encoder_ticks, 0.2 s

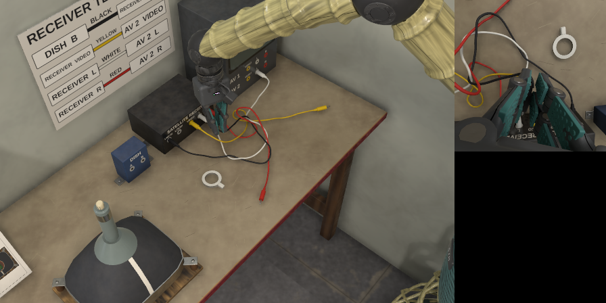R joints 139 -9 -16 95 25 -55 26, 775 -266 115, -8 8 -99, 76 65 -1, 10. Torso joints 440. Base. Camera 465 620 1119, 20 -61 -77, -96 -27 -3
3634,1951,1870,3129,2335,1427,2346,10,440,0,0,2048

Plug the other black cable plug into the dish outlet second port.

3609,1942,1913,3063,2298,1405,2290,0,440,0,0,2048
